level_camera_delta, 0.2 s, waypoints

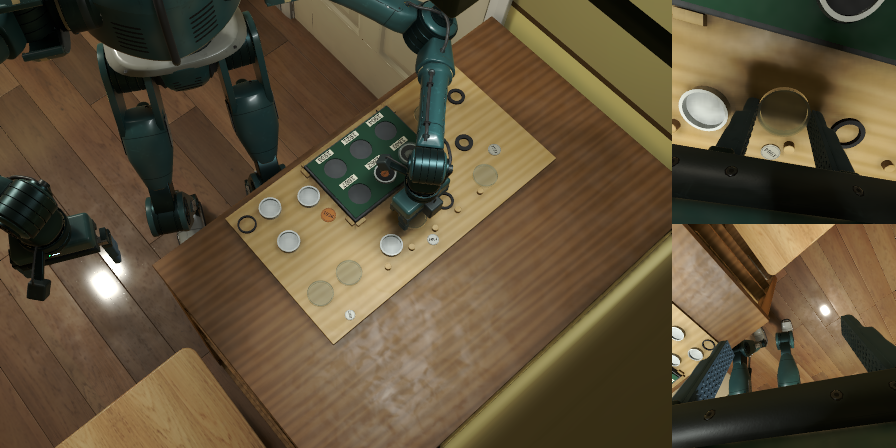R -390 1046 379, 0 100 0, -96 0 -27, 110. L 173 1313 585, 0 100 0, 75 0 66, 51. Base. Camera 2141, 1 92 40, 100 -1 0

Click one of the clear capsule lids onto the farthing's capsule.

R500500500 L498478504500500500487 B500500500
